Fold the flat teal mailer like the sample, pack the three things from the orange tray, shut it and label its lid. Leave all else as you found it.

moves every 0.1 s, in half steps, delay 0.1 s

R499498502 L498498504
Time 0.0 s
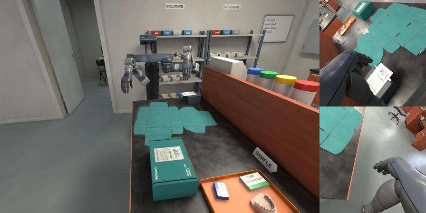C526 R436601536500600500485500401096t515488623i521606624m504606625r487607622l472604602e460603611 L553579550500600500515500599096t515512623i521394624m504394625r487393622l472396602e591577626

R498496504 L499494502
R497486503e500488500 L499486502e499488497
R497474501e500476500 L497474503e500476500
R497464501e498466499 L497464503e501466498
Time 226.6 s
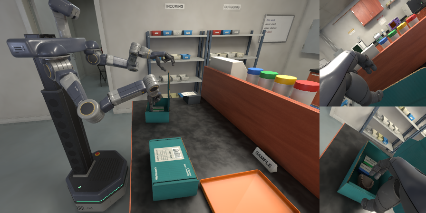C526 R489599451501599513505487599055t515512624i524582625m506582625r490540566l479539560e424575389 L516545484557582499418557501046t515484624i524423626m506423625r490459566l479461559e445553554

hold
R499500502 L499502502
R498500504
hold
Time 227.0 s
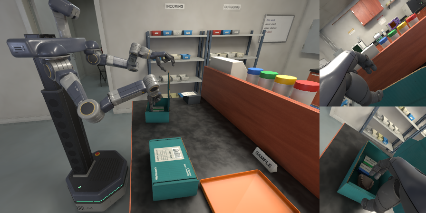C526 R489600451501599513505487599055t515512624i524582625m506582625r490540566l479539560e424575389 L516545485557582499418557501046t515484624i524423626m506423625r490459566l479461559e445554554

hold
hold
R497516501t500503500i500497500m500497500 L497516501t500496500i500504500m500503500
R497532503t500505500i500495500m500495500 L497532501501500503500t500495500i500505500m500505500
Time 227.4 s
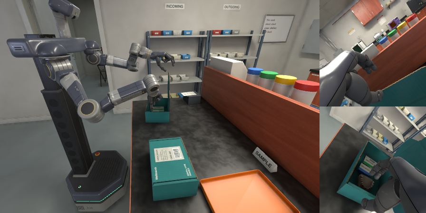C526 R489600451501599513505487599054t515512624i524582625m506582625r490540566l479539560e424575389 L516546485557582499418557501046t515484624i524423626m506423625r490459566l479461559e445554554

R498538504i500495500m500495500 L499536502t500495500i500506500
R499538502t500504500i500495500m500495500 L499536502499500502500t500496500i500506500m500505500
R497538501t500504500i500495500m500495500 L497536501498500504500t500496500i500506500m500504500
R497538501t500504500i500495500m500495500 L497532501i500506500m500505500
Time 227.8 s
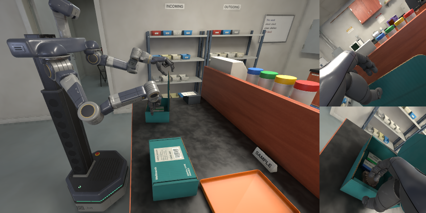C526 R489609451501599513505487599043t515518624i524576625m506575625r490540566l479539560e422579391 L516554485555583499417555501033t515478624i524430626m506429625r490459566l479461559e443558555

R497538501t500504500i500495500m500495500 L497518501t500497500i500506500m500505500
R497534501t500504500i500495500m500495500 Lt500496500i500506500m500505500
R497520501t500504500i500495500m500495500e500500500 Li500506500m500505500
R497506501t500504500i500495500m500495500 Lt500496500i500506500m500505500
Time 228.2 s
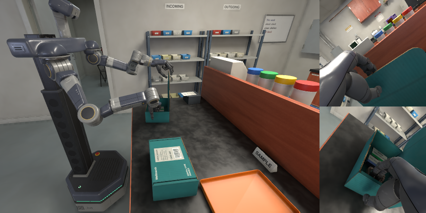C526 R489617451501599513505487599032t516522624i524569625m506569625r490540566l479539560e420582392 L516558485555584499416555501023t515474624i524438626m506435625r490459566l479461559e442561555

Rt499504500i500495500m500495500 Lt500496500i500506499m500505500
Rt499505500i500495500m500495500 Lt500496500i500506499m500505500
Rt500505500i500495500m500495500 Lt500496500i500506500m500505500
Rt500505500i500495500m500495500 Lt500496500m500505500
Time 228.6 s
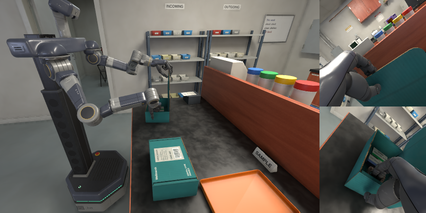C526 R489617451501599513505487599020t515528625i524563625m506563625r490540566l479539560e420581392 L516558485555584499416555501011t515469624i524445625m506441625r490459566l479461559e442561555

Rt500505500i500495500m500495500 L497500501t500496500i500504500m500505500
Rt500505500i500495500m500495500 L497500501501500498500t499500500i500501499m500505500
Rt500505500i500495500m500495500 L495502502501500487500t500498500i499503499m500501500e494506510
Rt500505500i500495500m500500499 L490504502500500474500t501486496i498508497m499504497r500500499l500500499
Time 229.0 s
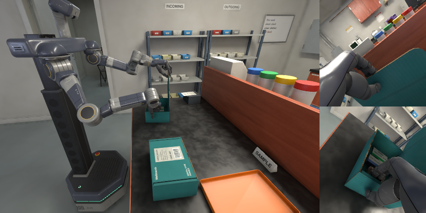C526 R489617451501599513505487599009t515533625i524557626m506558626r490540566l479539560e420581392 L516558485556583499417556502006t515468625i524447626m506447625r490459566l479461559e442561555

Rt500501500i499498500m500498499 L486506503500500470500t503475490i496513495m499509494r500500497l500500497
Rt501512495i498494497m500493496r500500499l500500499 L482510501500500468500t504468485i495518492m499512493l501500497
Rt503524490i497488494m499487494r500500497l501500497 L480512502499500467500i495518492r500500497
Rt504531485i497484493m499484492 L473514502500500470500i496519492r500500497l501499498e474536515
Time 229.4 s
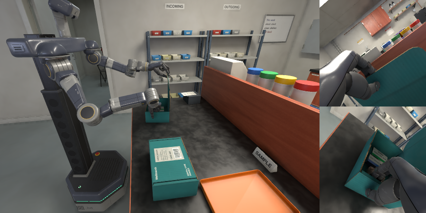C526 R489617451501599513505487599006t515536624i524555625m506556625r490541565l479539559e420581392 L513559485574568499432574501001t515464623i522448625m507449623r490460563l479461557e438567558

Rr500500497l501500497 L467520501500500478500t503471487i497518492m498511494l501499498e477528514
Rr500500497l501500497 L461524501500500489500r500500497l500500498e478526511
L458528502500500496500i497515493l500500498e480526507
Ri495485493r500500497l500500498 L461534501t503473488r500499497l500500498e480526507
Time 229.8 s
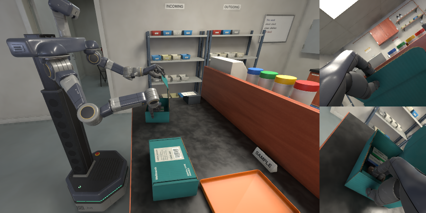C526 R489617451501599513506487599004t515537624i525555625m507556625r490540561l479539555e420581392 L506561485582557499443582501000t515462623i522450625m508449623r490460560l479460554e433574561

Rl500500498 L464538503t503475488i498516492m497513493l500499498e479526504
L467544501i499518491m497514492r500499498e479524504
Rr500501497l500501498 L469546502500498504500
L475544503500500506500i498517492m501512493r499499498l500499499
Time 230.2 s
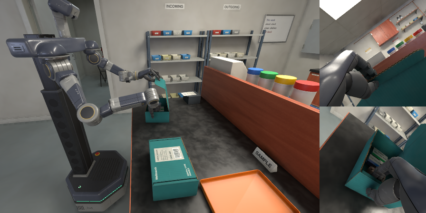C526 R489617451501599513505487599004t515537624i523555625m507556625r490540559l479539553e420581392 L497568485582557499444583501000t515462623i522450625m504449623r490459557l479459552e429579562

L485534500i496514494m501511494
Lt503471487i496515493l500499499
Rr499501499l500501499
hold
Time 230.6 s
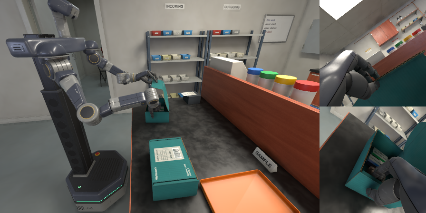C526 R489617451501599513506487599004t515537624i523555625m507556625r490541557l479540552e420581392 L494570485583556498444583501000t515462623i521449625m501447624r490458556l478458551e426582563

L504522502t503479491i499514494m504512494r500499500
L491530501t501493498i501506498m502504499
L479540498t500501500i501500500m499500500r500501500
L484550498t500502500i500499500m497499500r500501500
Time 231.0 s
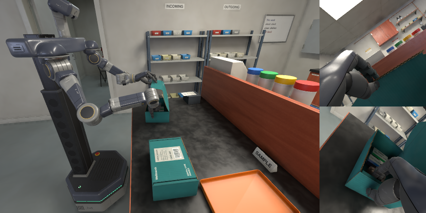C526 R489617451501599513505487599004t515537624i523555625m507556625r490542556l478541551e420581392 L492572485583556498444583501002t515463624i521447626m503445625r490457556l478458551e425583563

L496554498t500502499i499499499m498500498e489510500
L511554500t501500499i499499499m499500499
L522552500t501505499i500488499m501493499r500500503l500502504
L530550501t501503499i502487499m504492499r500501503l500501503
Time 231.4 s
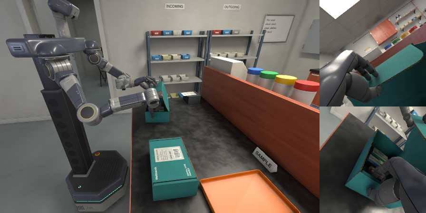C526 R489617451501599513505487599004t515537624i523555625m507556625r490542556l478541551e420581392 L491581485582557498443582501024t515476625i520437627m498436626r490458556l478458551e423585564

L530538501i502488497m506491499r500501507l501502506
L517520501t500501500i503496496m507496499l501500503
L502504501t500499500i502501497m505499500l500500503
L478478502i501504501r500500502l500500502
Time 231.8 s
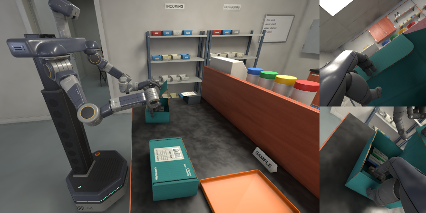C526 R489617451501599513505487599004t515537624i523555625m507556625r490542556l478541551e420581392 L496587485581558498442581501035t515477624i523425623m506428624r490459563l479460557e422586563

L461454501i500505502m502501501r500500502e506494500
L459438500m501502501r500500502e512488496
L467436501l501500501e514488493
L480460501m499502500
